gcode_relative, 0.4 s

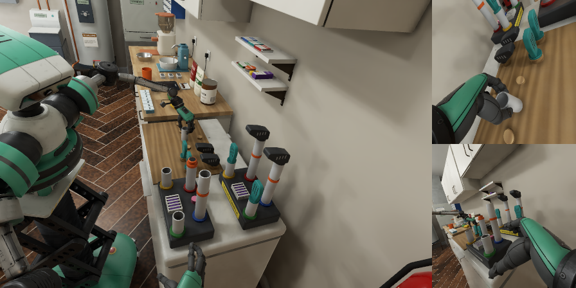R 516 -286 178, -35 82 -45, 71 55 45, 96, tips 15 -12 123, 21 106 124, 4 106 125, -13 107 122, -28 104 102. L 447 520 76, 0 0 -100, -87 49 0, 32, tips 16 -23 124, 24 -69 125, 7 -70 125, -10 -40 63, -21 -39 57. Base. Camera 551 -626 857, 6 80 -60, 99 2 12

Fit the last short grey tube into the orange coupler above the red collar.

T2 G91 G1 X-0.4 Y-0.2 Z15.0 A0.0 B0.0 C0.0 S17.6
T2 M100 (thumb) -1.8 16.0 7.6
T2 M100 (index) 1.3 -8.1 2.7
T2 M100 (middle) 0.3 -8.4 3.9
T2 M100 (ring) 0.1 0.1 -3.3
T2 M100 (little) -0.6 -0.6 -2.9
